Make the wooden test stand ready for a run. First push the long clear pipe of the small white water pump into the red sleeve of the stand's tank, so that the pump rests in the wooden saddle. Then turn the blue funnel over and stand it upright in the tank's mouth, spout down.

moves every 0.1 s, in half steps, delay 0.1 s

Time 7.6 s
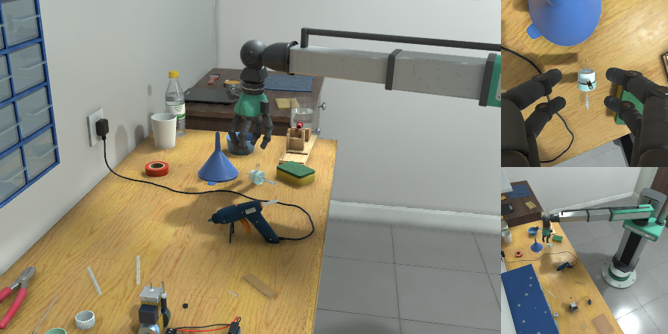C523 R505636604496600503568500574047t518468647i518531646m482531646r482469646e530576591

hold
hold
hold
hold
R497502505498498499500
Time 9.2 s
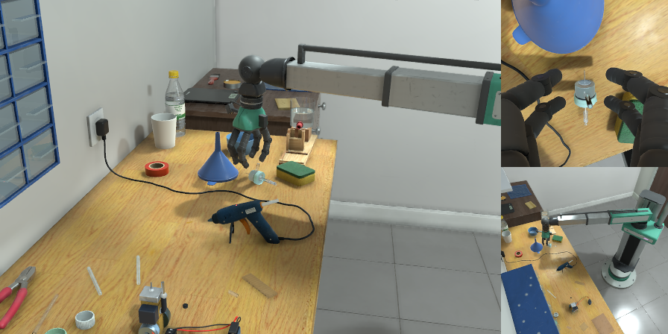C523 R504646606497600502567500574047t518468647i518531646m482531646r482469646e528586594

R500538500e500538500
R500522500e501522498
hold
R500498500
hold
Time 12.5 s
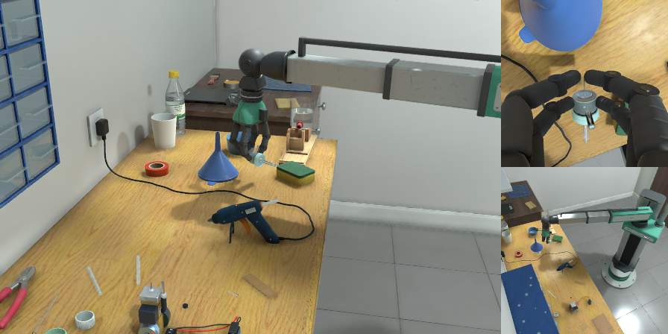C523 R504637606497600502567500574000t518492641i518503639m482519645r482481645e529574594

R500460500t500503499i500495498m500475489r500526489e500460500
R500478500t500496501i500504502m500484494r500517494
Rt500490503i500513505m500494498r500507498
Rt500488504i500517506m500499500r500502500
Rt500497502i500506503m500490497r500510497
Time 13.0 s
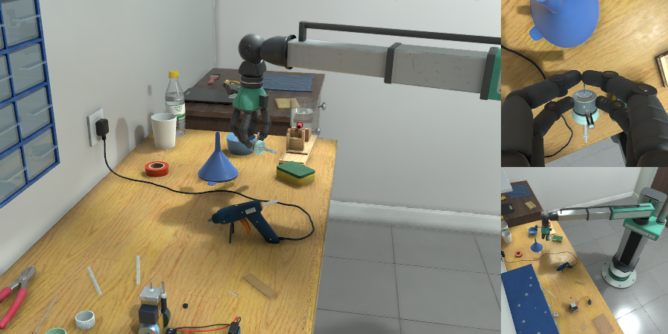C523 R504630606497600502567500574009t518486643i518510642m482520646r482480646e528569594

Rt500511496i500486494m500476490r500524490
Rt500522489i500470483m500464480r500536480
Rt500519490i500473484m500463479r500537479
R500500500500498500500t500508496i500488493m500469484r500531484
R502500504500494500500t500501500i500498500m500478491r500522491
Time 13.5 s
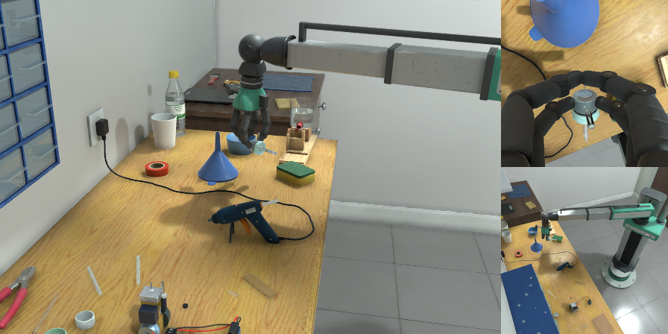C523 R504630606497600502567500574000t518492640i518503639m482519645r482481645e528569594

R505500510497488501500t500494503i500507504m500487496r500513496
R510500518496480500500t500488504i500516506m500497499r500503499
R514500523496472500500t500488504i500516506m500499500r500501500
R518500527496466500500t500498501i500503501m500490497r500510497
R519500530494464499500t500512495i500484492m500477490r500523490
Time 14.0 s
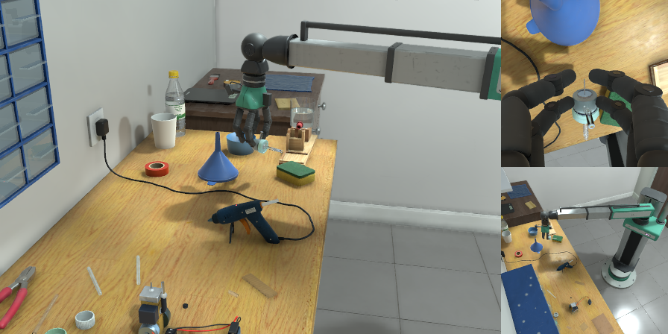C523 R507630610497600499552503585021t518480645i518517645m482521646r482479646e531569600

R517500529493464500500t500523489i500470483m500465481r500535481
R519500530495464501500t500520490i500474485m500463480r500537480
R520500528493464503500t500509495i500488493m500468483r500532483
R518500527493464503500t500502499i500497499m500477490r500524489
R520498528493464503500t500495502i500506503m500486495r500514495
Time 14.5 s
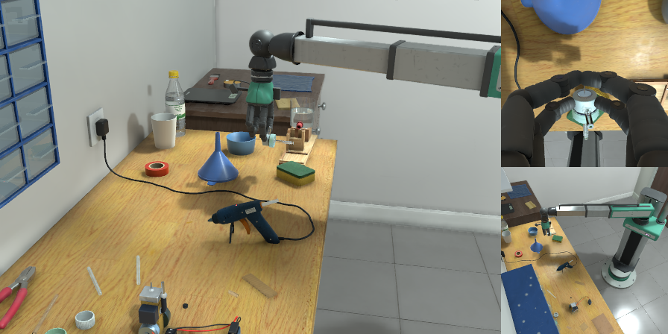C523 R512630618497600492520509598000t518492641i518503638m482518645r482481645e536569611

R520498528495462504500t500489504i500515506m500496499r500504499
R520498528495462504500t500488504i500517506m500499500r500501500
R520500528494464506500t500498501i500504502m500490497r500511497
R520498528494464506500t500513495i500484493m500476490r500525490
R521498527494464506500t500524488i500468482m500463480r500537479
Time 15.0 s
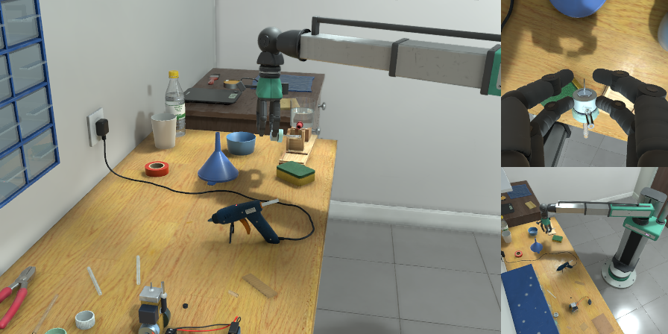C523 R518630625497599485484514598016t518483644i518515644m482520646r482481646e541569621

R521498527494464506500t500519490i500474484
R521498527495464509500t500507497i500489495m500470485r500530485
R521496527495464509500t500500501i500499500m500479491r500520491
R521496527495464509500t500493503i500508504m500489496r500511496
R520498526495466509500t500487504i500517506m500499499r500501499
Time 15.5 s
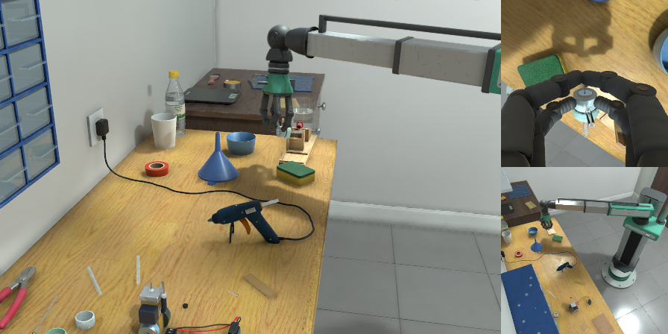C523 R524629632496598479451516586000t518491642i518504639m482518645r482482645e547569631

R521498527495466509500t500490503i500514505m500497499r500503499
R521496527496464511500t500496502i500507503m500495499r500504499
R522496525496464511500t500501500i500500501
R524496526496466511500i500498500
R521496527496466511500m500495498
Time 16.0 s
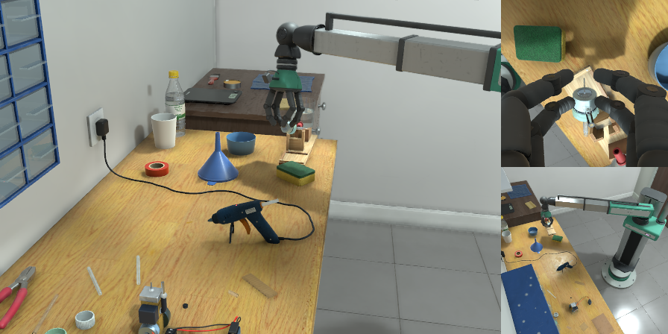C523 R530628639494596473424513564019t518482645i518517645m482519646r482480646e553569641

R522496525497466512500t500501500
R522496525496466514500
R522496522496466514500t500501500i500499499
R520496521497470512500
R516498516499476509500i500499500
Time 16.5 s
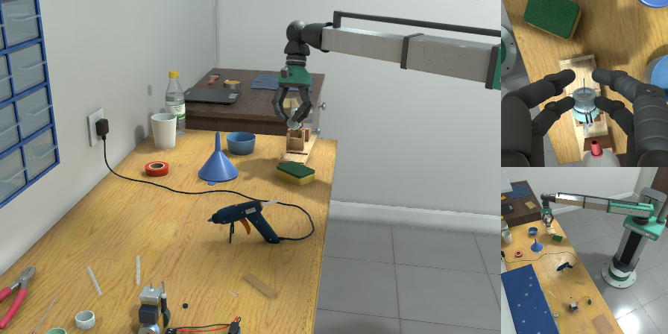C523 R536627646492594468407504536016t518483645i518515644m482519645r482480646e559569649

R512498512499484506500
R506500506498492503500
hold
R500500500
hold
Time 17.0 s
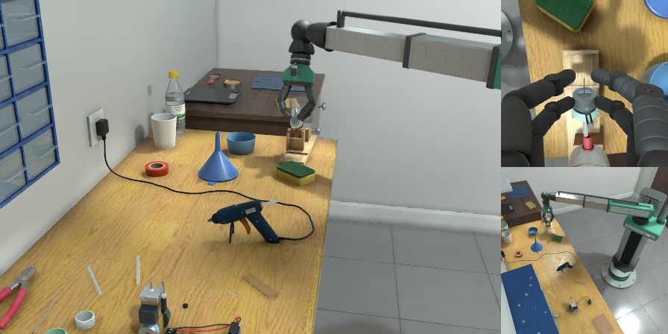C523 R538627648491593466403500526016t518483645i518515645m482519645r482480646e561569652

hold
R499504502508500498500
R497508505514498497500
R496506502511498497500
hold
hold
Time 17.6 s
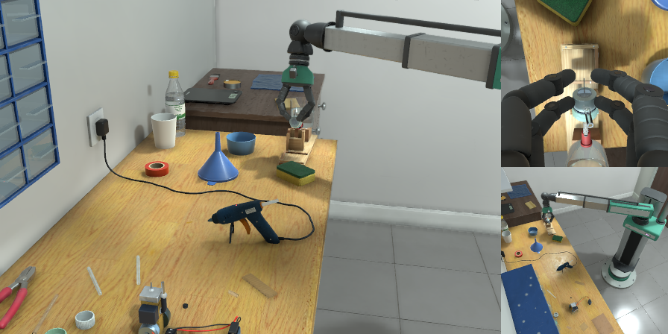C523 R537628649493596472403500525016t518483645i518515645m482519645r482480646e560569649

R500500500
R500508500e500508500
R500518500e500518500
R500524500e500524500
R500516500e500516500
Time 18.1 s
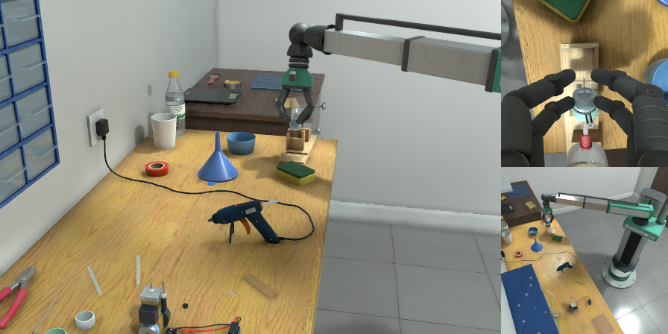C523 R537631649493596472403500525016t518483645i518515645m482519645r482480646e560572649

hold
hold
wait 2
R502500501
R501500503
R501500505
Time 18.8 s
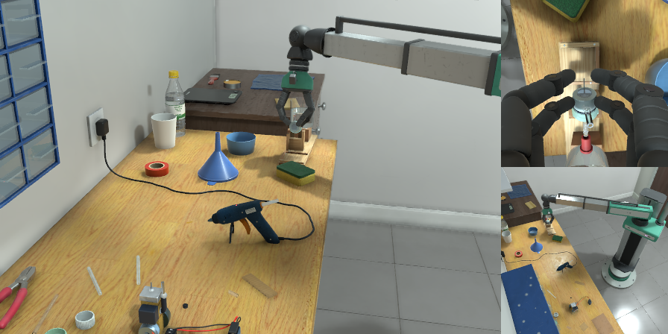C523 R537632649493596472403500525016t518483645i518515645m482519645r482480646e560573649

R501500505
R501500505
R500500504
hold
hold
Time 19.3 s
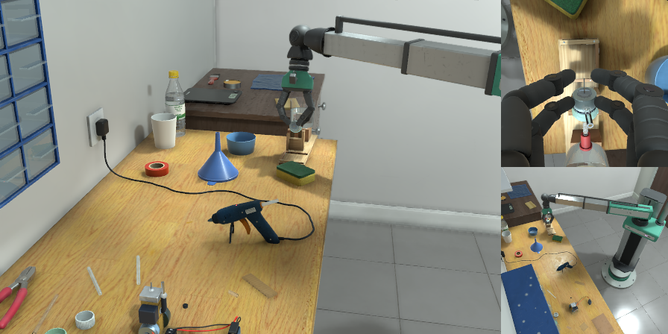C523 R537632650493596472403500525016t518483645i518515645m482519645r482480646e560573650

hold
hold
R500496500
hold
hold
R500500500
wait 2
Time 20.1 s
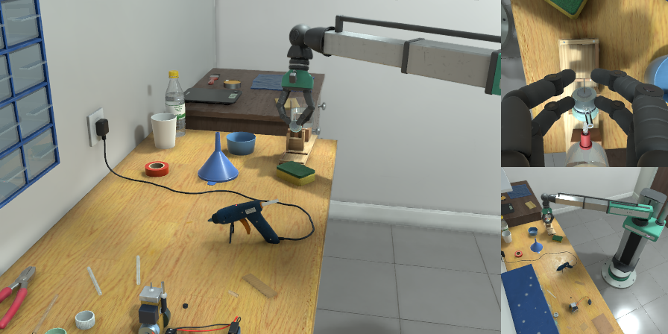C523 R538631650493596472403500525016t518483645i518515645m482519645r482480646e560572650

hold
R501500503
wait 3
R500502500
R500510500e500510500
R500518500e500518500
R500514500e500514500
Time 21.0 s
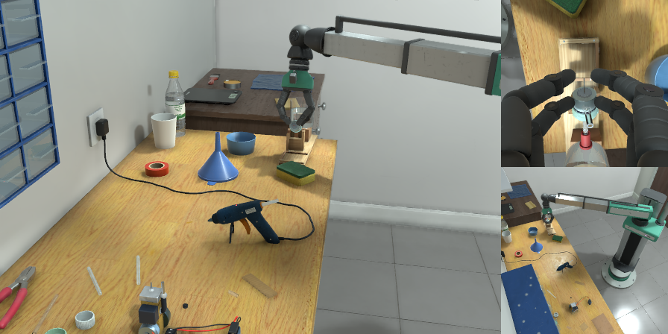C523 R538632651493596472403500525016t518483645i518515645m482519645r482480646e560574650

hold
hold
hold
hold
hold
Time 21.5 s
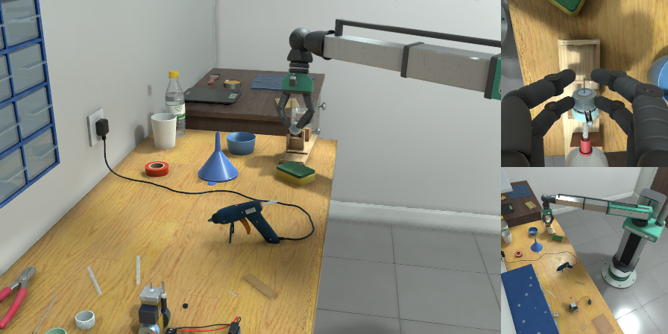C523 R538634651493596472403500525016t518483645i518515645m482519645r482480646e560575650

hold
hold
R502502501
R502508501e502508501
R499520502e500520500
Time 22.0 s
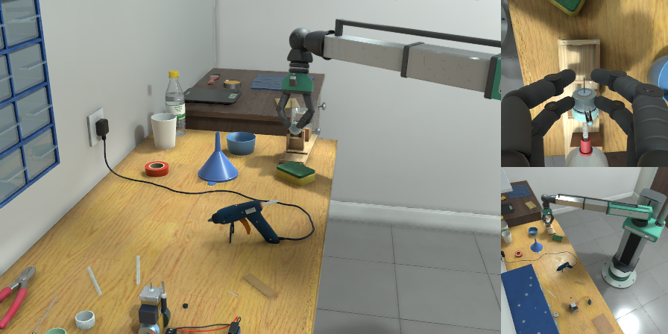C523 R538634651493596472403500525016t518483645i518515645m482519645r482480646e560575650

R499528502e499528502
R500522500e500522500
hold
R500500500
hold
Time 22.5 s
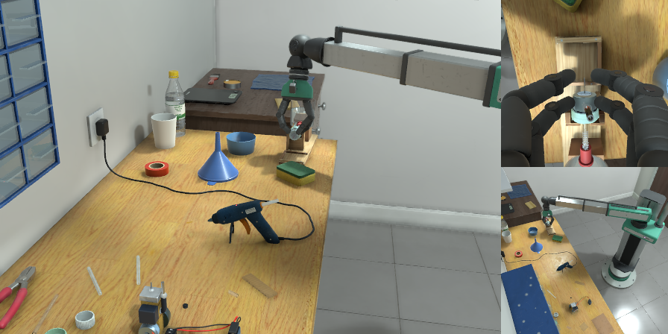C523 R538638651493596472403500525016t518483645i518515645m482519645r482480646e560579650

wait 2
Rt500499500i500501500m500496499
Rt500494501i500507501m500503500r500498500
Rt500486502i500516502m500512501r500489501
Rt500484502i500518502m500515501r500485501
Rt500488501i500514501
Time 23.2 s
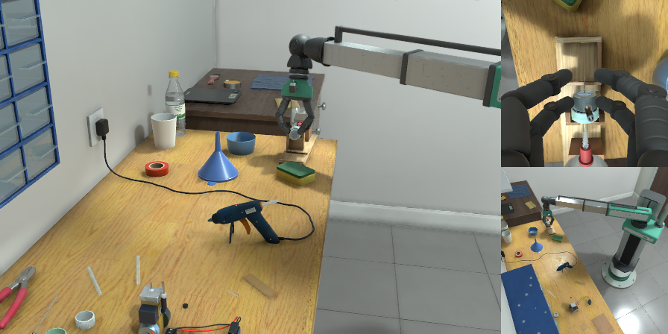C523 R538638651493596472403500525035t518474646i518525646m482525646r482475646e560579650

hold
hold
hold
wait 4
R500498500
R500486500e500486500
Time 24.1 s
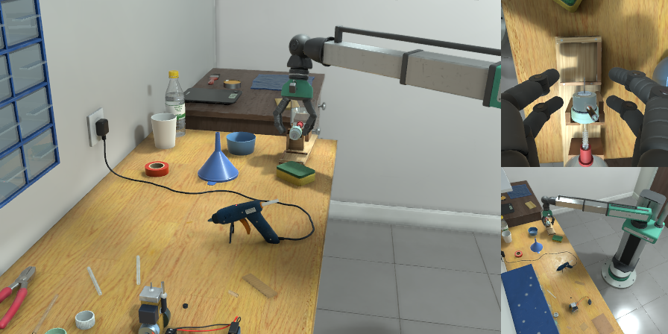C523 R538638651493596472403500525054t518465647i518535646m482534646r482465647e560579650

R500472500e500472500
R500462500e500464500
R500468500e500468500
R500482500e500482500
R500496500
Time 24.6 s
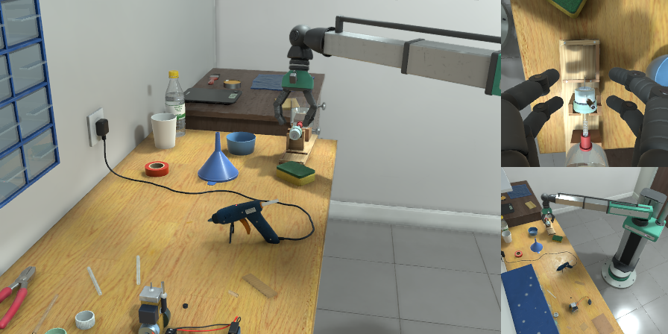C523 R538631651493596472403500525054t518465647i518535646m482534646r482465647e560572650

hold
hold
hold
R500502500501506498500
R502502501501512498500
R501502503502520497500
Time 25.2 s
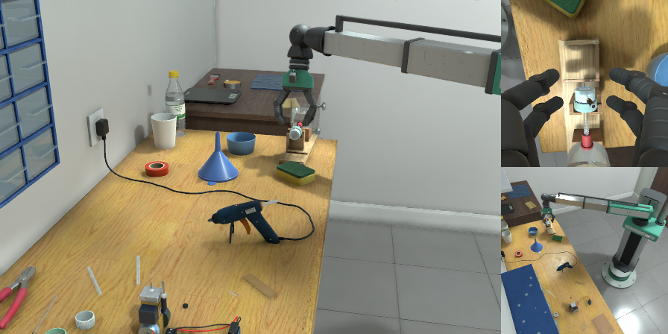C523 R538631651493596473404501529054t518465647i518535646m482534646r482465647e560572650

R501502505503528495500
R501502505503534495500
R502502504503534495500
R502502504504534493500
R501502505504536493500
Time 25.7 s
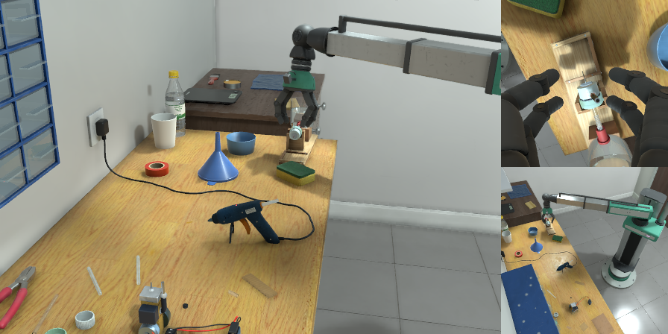C523 R538632652491597478418505556054t518465647i518535646m482534646r482465647e562572648

R501502505504536493500
R501502505506536494500
R500504504506534494500
R501502503504534493500
R502502504503536495500
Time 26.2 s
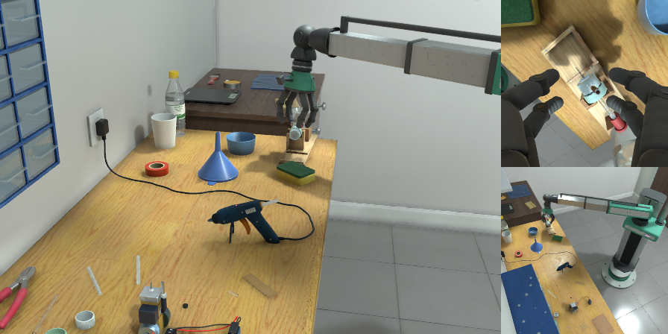C523 R538633654491599486441506581054t518465647i518535646m482534646r482465647e562572645

R502502504503536495500
R501502505504534493500
R500502504504534493500
R501502505504536493500
R501502505504536493500
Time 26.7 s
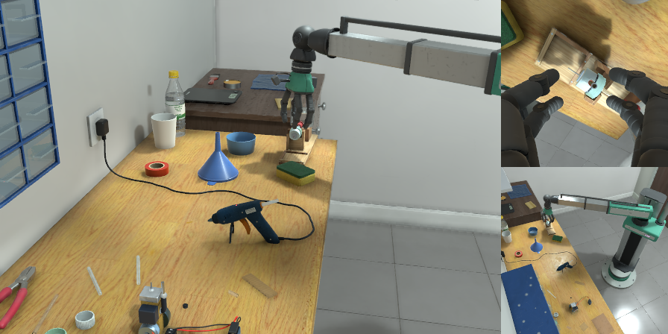C523 R539633655493599492472506596054t518465647i518535646m482534646r482465647e562572643

R501502505504534493500
R501502505503534495500
R501502505503536495500
R501500505504534493500
R501500503504532493500
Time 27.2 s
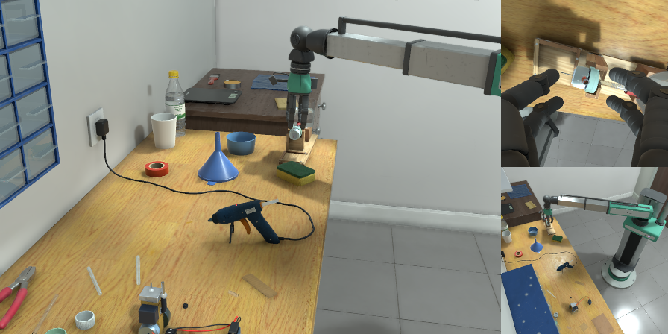C523 R539633657497600497506503600054t518465647i518535646m482534646r482465647e560572642

R501500503503530495500
R501502503502524497500
R501502503502516497500
hold
hold
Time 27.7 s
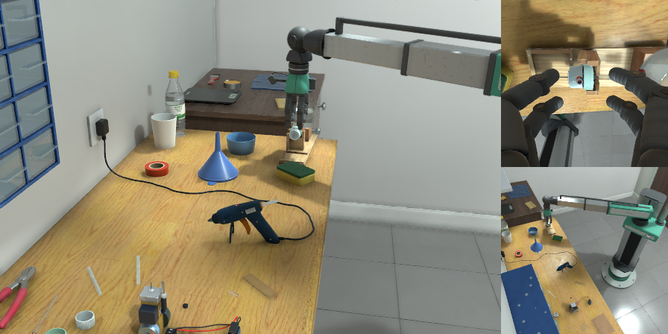C523 R540634658500600500525500597054t518465647i518535646m482534646r482465647e558572641

hold
R500510500e501510498
R500526500e501526498
R500536500e501536498
R500536500e501536498
R500524500e501524498
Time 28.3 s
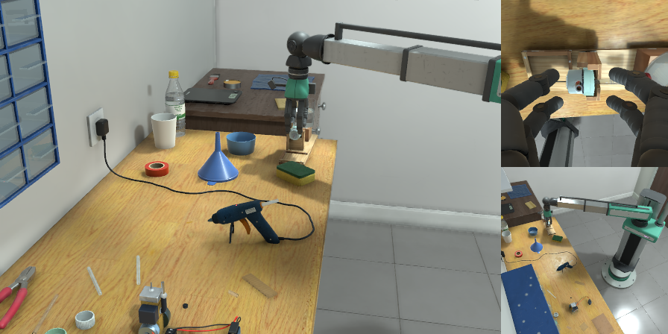C523 R540639658500600500524500597054t518465647i518535646m482534646r482465647e558579641

hold
hold
hold
hold
Rt500504500i500497500m500497500r500504500
Rt500505500i500490500m500495500r500505500
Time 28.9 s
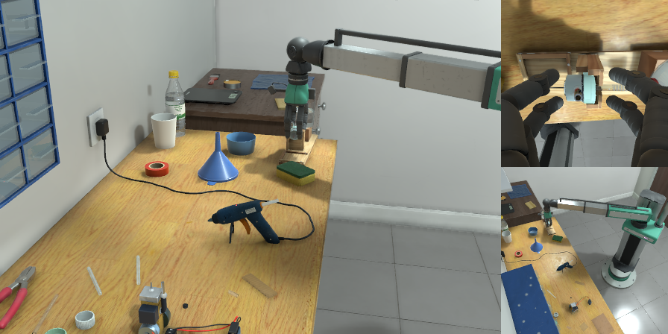C523 R540641658500600500524500597053t518466647i518535647m482534646r482466647e558580641

Rt500505500r500505500
Rt500505500i500495500m500495500r500505500
Rt500505500i500499500m500495500r500505500
Rt500504500i500501500m500495500r500505500
Rt500505498i500490498m500492498r500508498
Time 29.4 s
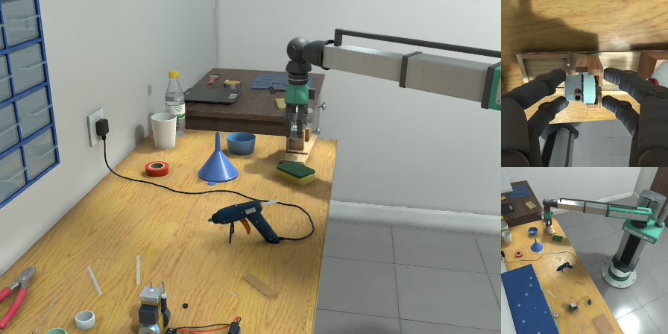C523 R540641658500600500524500597039t518473647i518528647m482527647r482473647e558580641

Rt500513495i500478493m500482494r500519493
Rt500518493i500471489m500474490r500526490
Rt500513496i500478492m500480493r500518494
Rt500509497i500483494m500486495r500510497
R500500500502502501500t499507498i500489496m500495498r500492503
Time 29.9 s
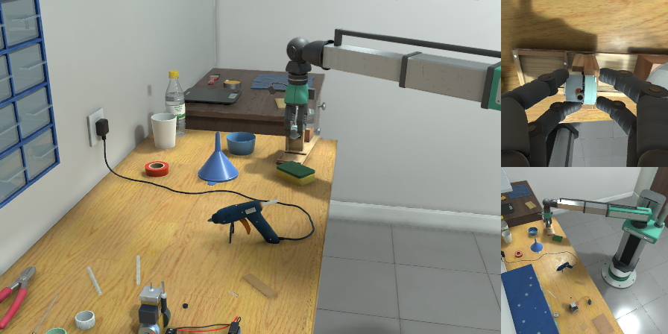C523 R540641658500600500524500597030t519476645i518521645m482519645r482488642e558580641

Rt499505499i500493498m500499500r500488504
Rt499503500i500496499m500503501r500487504
Rt500503499i500499499m500505501
Rm500503500
Rt500503499i500501500m500502500
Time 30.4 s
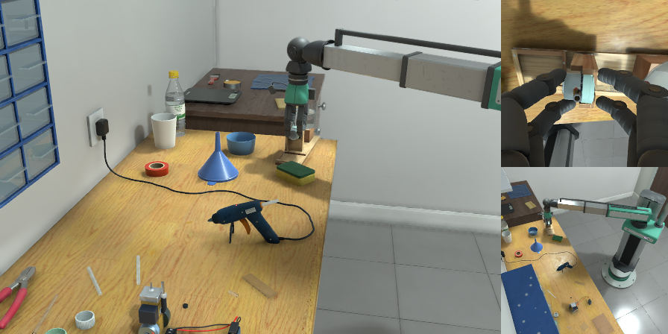C523 R540641658500600500525500597032t519473646i518522645m482523645r482480645e558580641

Rt499505499i500499500m500499500r500496501
Rt500502500i500499500r500501500
Rt500499500i500499500m500501500
Rt500497500i500501500m500503500r500499500
Rt500496500i500503500m500504500r500497500
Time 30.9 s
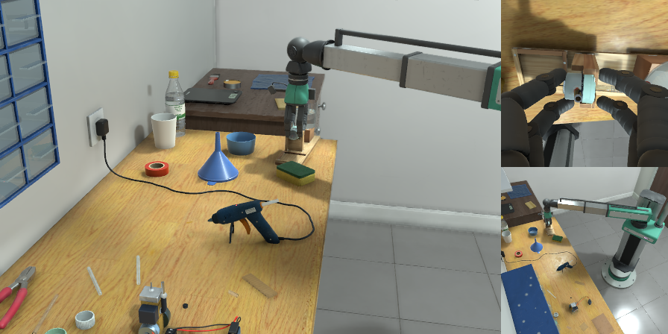C523 R540641658500600500525500597034t519472646i518523646m482523645r482479646e559580641

Rt500496500i500504500m500504500r500496500
hold
Rt500501500
Rt500501500i500503500m500502500r500495500
Ri500503500m500503500
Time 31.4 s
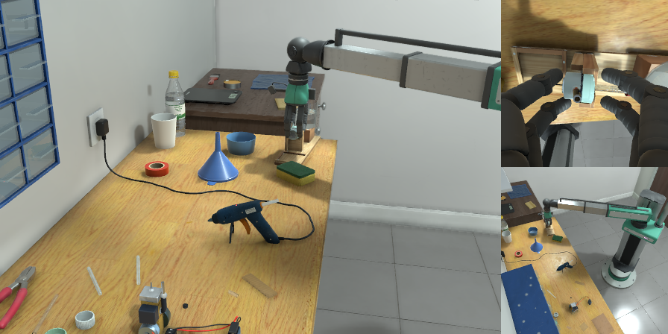C523 R540641658500600500525500597041t519470646i518527646m482527645r482475646e558580641

Ri500503501m500503501r500495501
Rt499499500i500502501
hold
R500500500i500501500r500499500
R500492500r500499500e499492502
R500476500e499476502
R500460500m500501500e499462502
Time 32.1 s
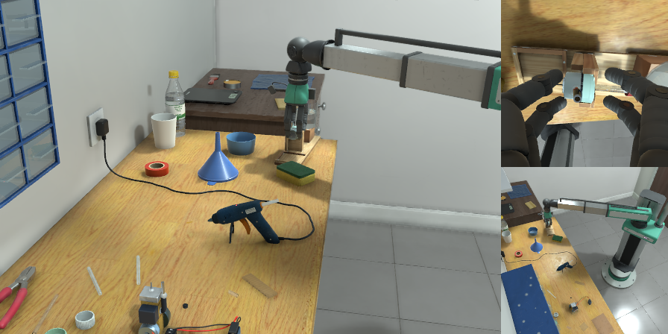C523 R540640658500600500525500597046t518469646i518531647m482530646r482470646e558578641

R500450500e499456502
R500452500e499456502
R500462500e499462502
R500480500e499480502
hold
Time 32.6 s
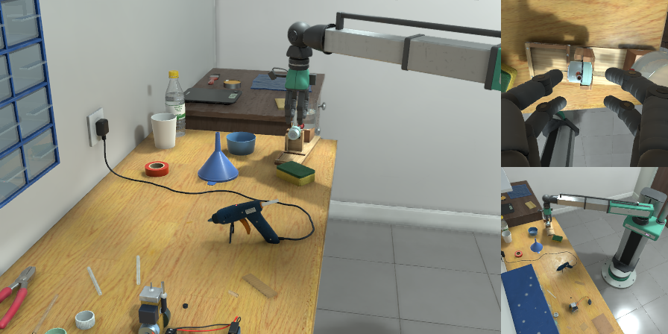C523 R540629658500600500525500597046t518469646i518531647m482531646r482469646e558567641

hold
R490500497498496503500t500494500i500507500m500506500r500493500
R479498492497492510500t500485500i500515500m500515500r500485500
R466498487494488517500t500478500i500522500m500522500r500478500
R456496480493484524500t500478500i500526500m500526500r500474500
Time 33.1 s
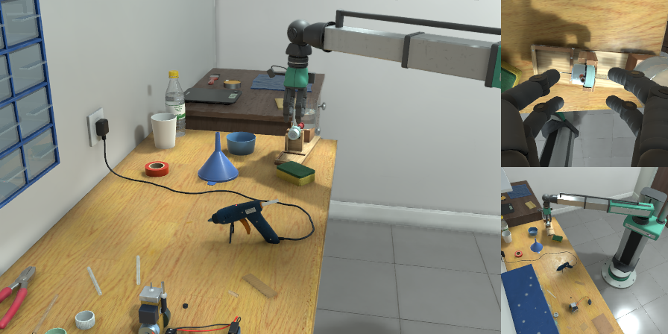C523 R536629656495600498521503598065t518459646i518540647m482540647r482460647e558567641

R447492480491482527500t500475500i500527500m500527500r500473500
R441486478491482530500t500479500i500522499m500522499r500478499
R441482478492484533500t500487500m500513499r500487499
R443478475494484534500t500495500
R442476472494484534500t500498500i500501500
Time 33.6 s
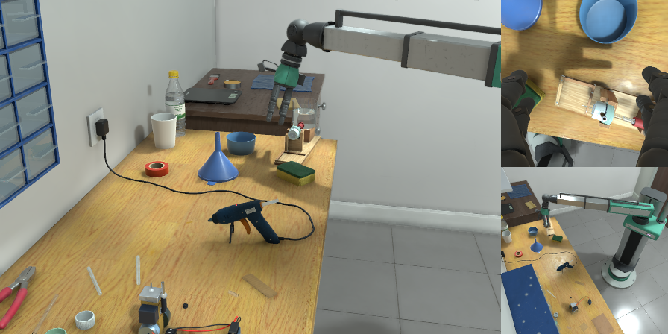C523 R520625650469594488503513599126t518427647i518574646m482574646r482426646e558567641

R442472465497484533500t500499500
R442468456497484533500
R443464447496486535500
R443460443497486536500
R445458436498486534500
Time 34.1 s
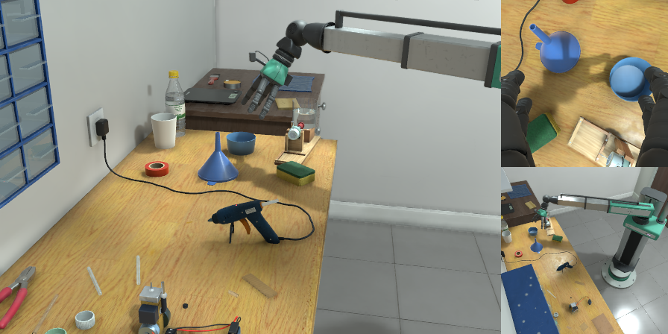C523 R503616638444580479484514598126t518426647i518574646m482574646r482426646e557567634

R447454433498488534500
R450450435499490537500
R453446439499490537500
R455444443499492537500
R460444457497496536500
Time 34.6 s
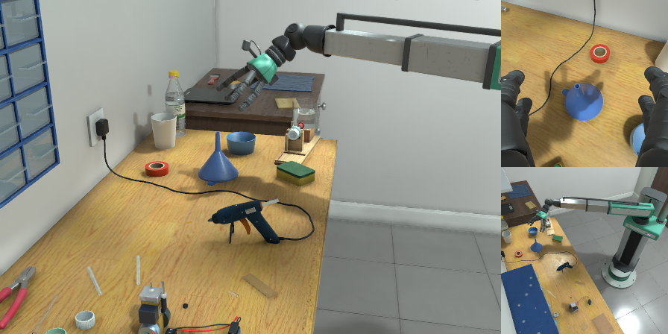C523 R489603621423558471469507595126t518426647i518574646m482574646r482426646e555567622

R468444471498498534500
R476456486499500525500
R484470495499502518500
R493484500
hold
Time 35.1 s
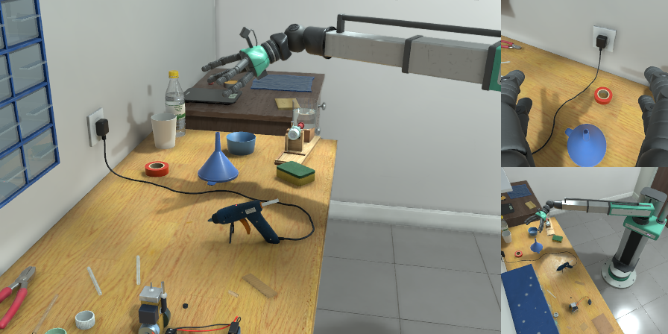C523 R481591615412538471468500595126t518426647i518574646m482574646r482426646e555567619

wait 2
R500502500
R500510500e500510500
R500522500e500524500
R500534500e502534501
R500542500e500540500
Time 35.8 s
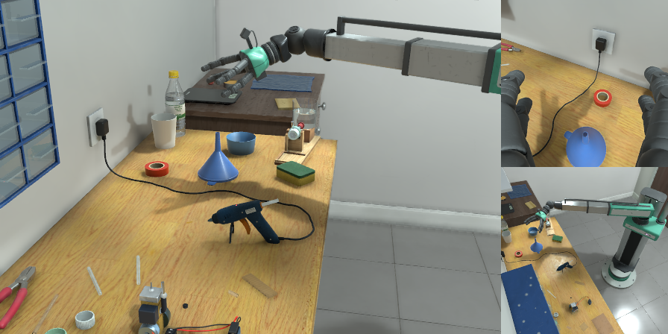C523 R481594615412538470468500595126t518426647i518574646m482574646r482426646e555572619

R500550500e497544501
R500556500e497544501
R500554500e497544501
R500550500e497544501
R500548500e500544500
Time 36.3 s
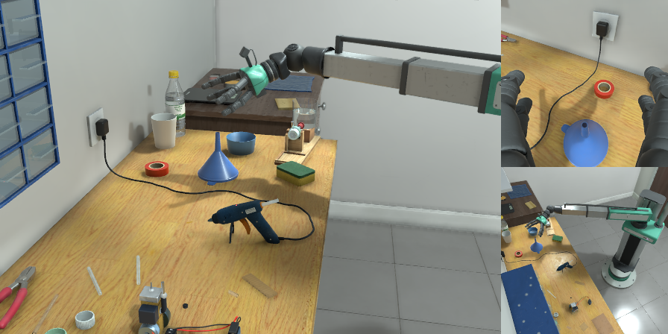C523 R481607615413539471468500595126t518426647i518574646m482574646r482426646e555584619

R500550500e499542502
R500550500e499544502
R500548500e500544500
R500550500e500544500
R500548500e499544502
